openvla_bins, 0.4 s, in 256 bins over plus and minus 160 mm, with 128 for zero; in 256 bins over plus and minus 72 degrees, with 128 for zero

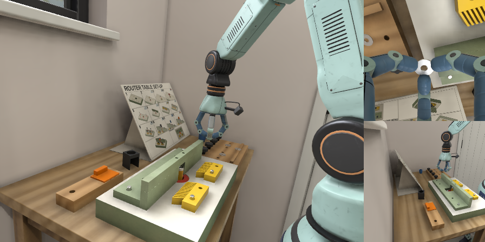R 95 59 747, -11 97 24, -93 -1 -36, 19, tips 0 -18 132, 16 9 133, -14 8 133. Base. Camera 312, 10 -97 -23

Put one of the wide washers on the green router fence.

81 128 70 129 118 126 7 128 128 129 128 128 128 128 128 128 128 128 128
